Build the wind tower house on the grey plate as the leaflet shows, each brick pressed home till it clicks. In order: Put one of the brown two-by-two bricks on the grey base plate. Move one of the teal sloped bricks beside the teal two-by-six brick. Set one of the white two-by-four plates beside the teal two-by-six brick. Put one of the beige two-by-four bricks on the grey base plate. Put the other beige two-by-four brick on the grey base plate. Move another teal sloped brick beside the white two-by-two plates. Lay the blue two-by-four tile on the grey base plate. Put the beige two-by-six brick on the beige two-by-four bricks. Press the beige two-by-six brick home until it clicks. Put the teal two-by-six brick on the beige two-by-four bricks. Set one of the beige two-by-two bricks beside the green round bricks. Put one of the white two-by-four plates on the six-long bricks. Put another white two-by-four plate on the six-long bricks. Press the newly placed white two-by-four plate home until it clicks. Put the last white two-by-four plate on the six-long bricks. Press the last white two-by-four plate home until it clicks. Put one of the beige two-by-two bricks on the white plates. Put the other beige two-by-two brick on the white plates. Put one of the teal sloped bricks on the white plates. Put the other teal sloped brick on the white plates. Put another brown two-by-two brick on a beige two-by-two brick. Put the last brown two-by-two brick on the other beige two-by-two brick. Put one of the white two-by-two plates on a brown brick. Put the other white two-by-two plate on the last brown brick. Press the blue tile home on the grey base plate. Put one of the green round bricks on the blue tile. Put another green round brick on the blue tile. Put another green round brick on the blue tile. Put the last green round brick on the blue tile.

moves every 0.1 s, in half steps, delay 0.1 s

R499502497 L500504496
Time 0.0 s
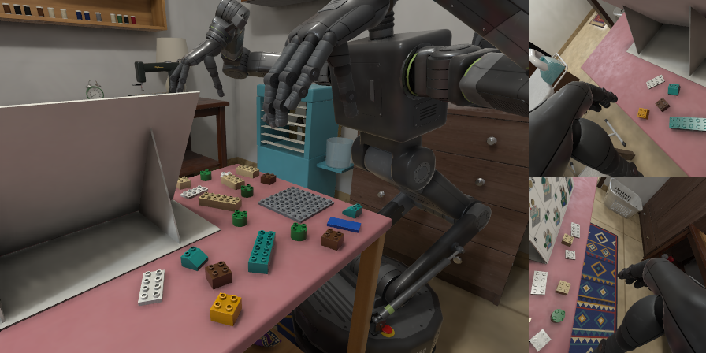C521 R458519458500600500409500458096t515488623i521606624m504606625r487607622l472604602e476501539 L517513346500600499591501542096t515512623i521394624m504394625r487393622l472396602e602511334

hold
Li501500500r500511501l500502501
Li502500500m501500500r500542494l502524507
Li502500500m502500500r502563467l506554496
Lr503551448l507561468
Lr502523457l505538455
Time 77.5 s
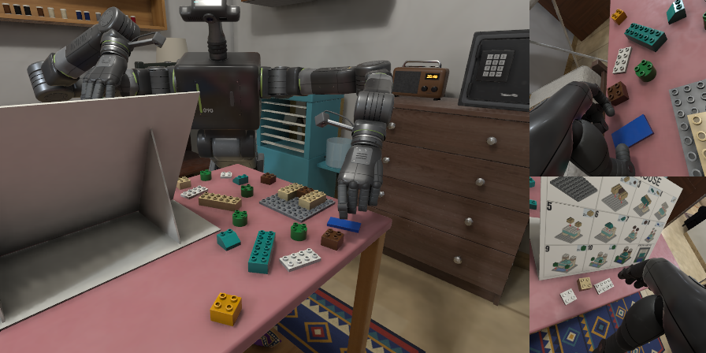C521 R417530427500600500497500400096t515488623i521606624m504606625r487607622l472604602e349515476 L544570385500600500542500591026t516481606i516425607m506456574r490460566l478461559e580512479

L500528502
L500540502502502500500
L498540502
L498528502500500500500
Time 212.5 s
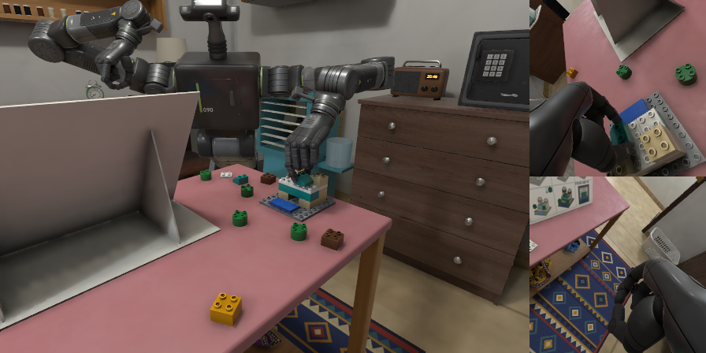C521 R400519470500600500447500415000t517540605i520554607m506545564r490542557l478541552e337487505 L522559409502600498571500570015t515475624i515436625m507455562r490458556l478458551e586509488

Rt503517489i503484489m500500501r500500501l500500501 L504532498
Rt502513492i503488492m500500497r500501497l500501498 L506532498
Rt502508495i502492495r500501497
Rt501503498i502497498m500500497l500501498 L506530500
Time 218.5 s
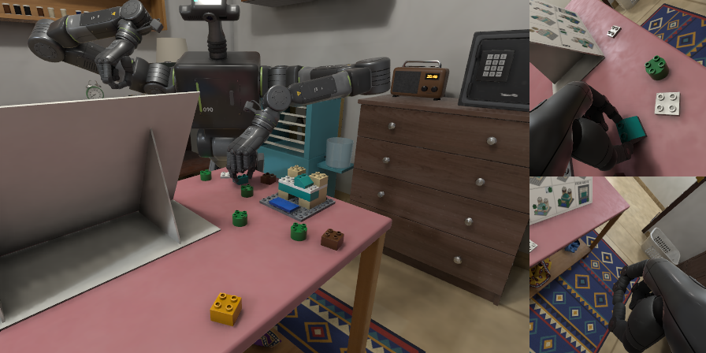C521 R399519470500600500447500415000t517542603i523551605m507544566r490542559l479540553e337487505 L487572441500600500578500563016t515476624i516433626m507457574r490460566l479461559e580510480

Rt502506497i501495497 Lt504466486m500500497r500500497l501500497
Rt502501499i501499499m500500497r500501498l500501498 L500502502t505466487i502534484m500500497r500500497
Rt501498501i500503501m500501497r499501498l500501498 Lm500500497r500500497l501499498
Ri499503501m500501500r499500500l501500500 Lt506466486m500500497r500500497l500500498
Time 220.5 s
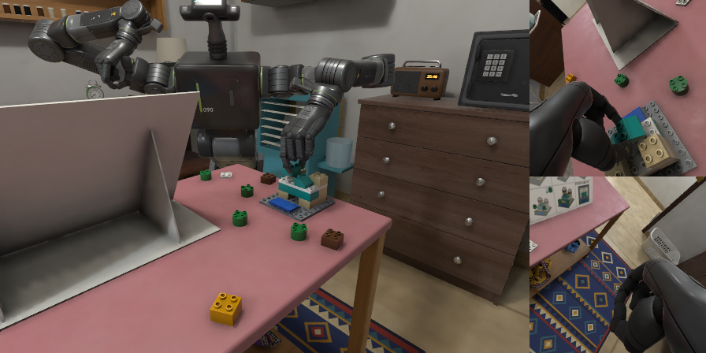C521 R400519470500600500447500415000t516542603i519552606m507545565r490542558l478541553e337487505 L520556412500600501572500569014t516474624i515434625m507455563r490457556l478459551e586507489

Rt502501499i501499499m500500497r500501498l500501498
Rt501498501i500503501m500501497r500501498l500501498 L498502502500500500500
Rt501497501m500501500r499500500l501500500
Rm500500503r500499502l501499502 L500504500
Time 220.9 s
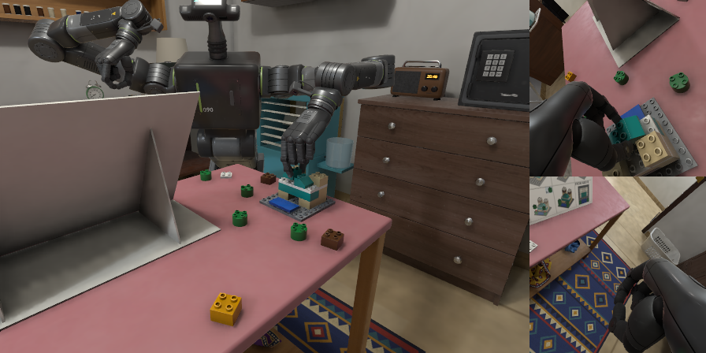C521 R400519470500600500447500415000t517541604i520554607m507545561r490543555l478542550e337487505 L520557412500600500572500570014t516474624i515434625m507455563r490457556l478459551e586508489

Rt501504498i501495498m500499505r500499504l501498504 L502508502498500498500
Rt502513493i503488493r500499503 L504512502
Rt503518489i504484489m500500501r500500501l500500501 L502514502498500498500
Rt502513492i503488492m500500497r500501497l500501498 L502512502
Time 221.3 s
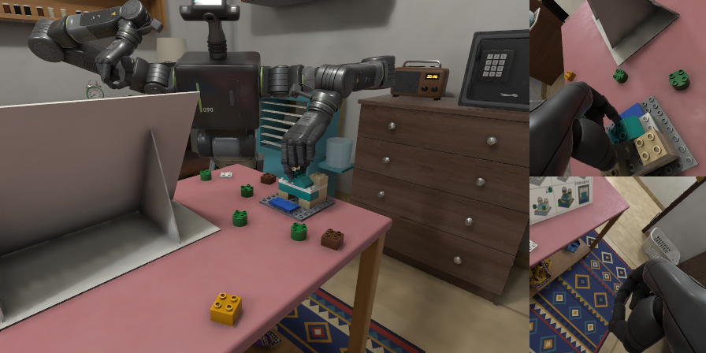C521 R400519470500600500447500415000t517542604i519552606m507544566r490542559l479540554e337487505 L521558412501600499572500570014t516474624i515434625m507455563r490457556l478459551e587508489

Rt502508495i503492495r500501497 L500508502
Rt501503498i502497498m500500497l500501498
Rt501499500i501501500m500501497r500501498l500501498
Rt500497501i500502501m500501499
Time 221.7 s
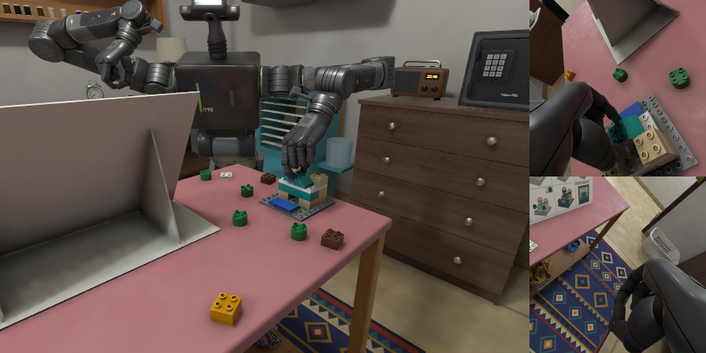C521 R400519470500600500447500415000t517542604i520552606m507544563r490543556l478542551e337487505 L521559412501600498572500570014t516474624i515434625m507455563r490457556l478459551e587508489

Rm500500502r500500501l501499501
Rt500499500m500499505r500498503l501498503 L498512502
Rt501508495i502492495r500498504l501498504 L498520502
Rt502516490i503486490r500499502l500500502 L498528504
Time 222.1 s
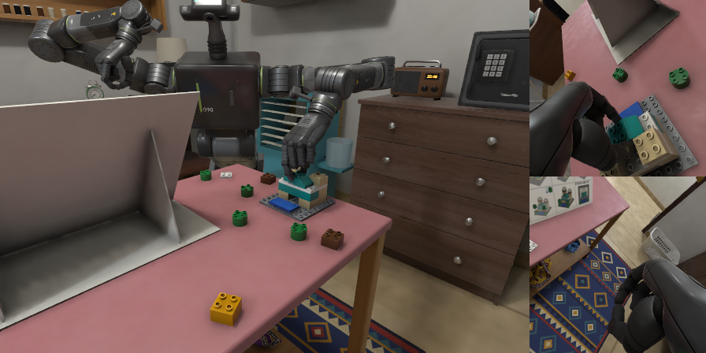C521 R400519470500600500447500415000t517540604i520554607m507544565r490542558l479541552e337487505 L521559412501600498572500570014t516474624i515434625m507455562r490457556l478459551e587508489

Rt503516490i502486489m500501499r500501499l500501499 L496534506
Rt502511494i499491495m500500497r500501497 L496532506
Rt502506497i501495497m500500497l500501498 L498532506
Rt502501500i501499500m500500497r499501498l500501498
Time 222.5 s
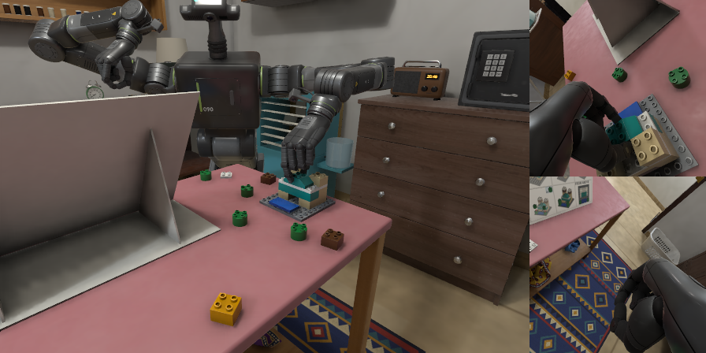C521 R400519471500600500447500415000t516542604i519551606m507544564r490542557l478541552e337487505 L520560412501600497571501570015t515475624i515435625m507455562r490457556l478459551e587509489

Rt501497501i500503501m500501497r499501498l500501498
Rm500501500r499500500l501500500
Rm500500503r500499502l501499502
Rt501505498i500496498m500499505r500499504l501498503
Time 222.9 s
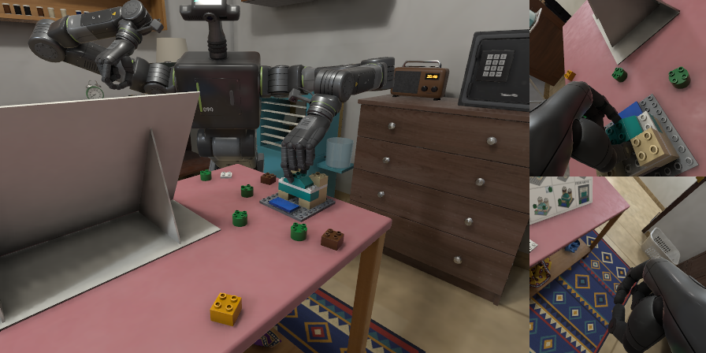C521 R400519471500600500447500415000t517540605i520554607m507545562r489543556l478542551e337487505 L520560412501600497571501570015t515475624i515435625m507455562r490457556l478459551e587509489

Rt502513493i502488493 L498526506
Rt503518489i503484489m500500501r500500501l500500501 L500514504
Rt502513492i503488492m500500497r500501497l500501498 L502502502t502476493i504522492
Rt502508495i502492495r500501497 Lt500494499i501506499
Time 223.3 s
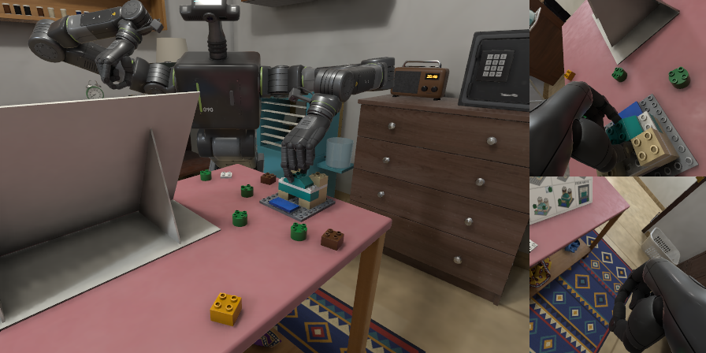C521 R400519470500600500447500415000t517542604i519552606m507544566r490542559l478541553e337487505 L520560412501600498572501570015t515475624i515435625m507455562r490457556l478459551e587509489

Rt501503498i501496498m500500497 Lt500501500i500499500
Rt501498500i501501500m500501497r500501498l500501498 L500504504t499501500
Rt500497501i500502501m500501499l500501499 Lt500501500i500498500
Ri500502501m500500502r500500501l501500501 L500502502t500502500i500499500
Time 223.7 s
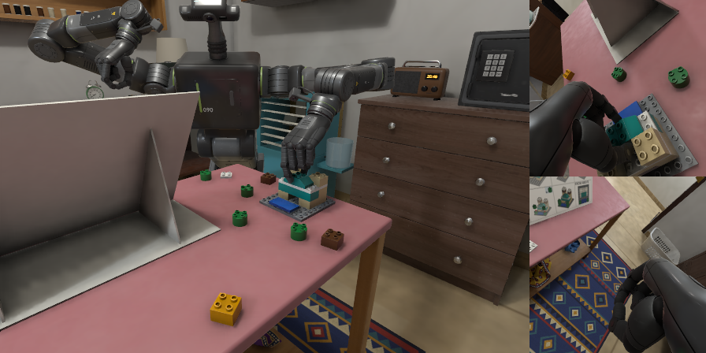C521 R399519470500600500447500415000t517542604i520552606m507545562r490543556l478542551e336487505 L521560412501600499572500570018t515477624i515433625m507455562r490457556l478459551e587509489

Rm499499505r500498503l501499503 Lt500507500i500493500m500501503r500501502l500501501
Rt502508495i502492495r500498504l501498503 Li500491500m500501506r500503503l501503503
Rt503516490i503486490m500500502r500499502 Lt500504500i500493500r500502506l500502505
Rt503516489i502485489m500500499r500501499l500500499 Li500498500m499500506r500501504
